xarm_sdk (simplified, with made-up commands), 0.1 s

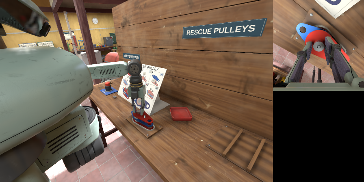R 573 35 79, 0 1 -100, 33 -94 -1, 32. Base. Camera 123 -324 467, 71 57 -42, 59 -80 -8
arm.set_servo_cartesian([572.8, 34.7, 78.7, -179.5, -0.2, 19.3])
arm.set_gripper_position(223)
base.move(0.0, 0.0, 0.0)

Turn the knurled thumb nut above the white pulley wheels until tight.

arm.set_servo_cartesian([572.8, 34.6, 78.4, -180.0, -0.1, 47.8])
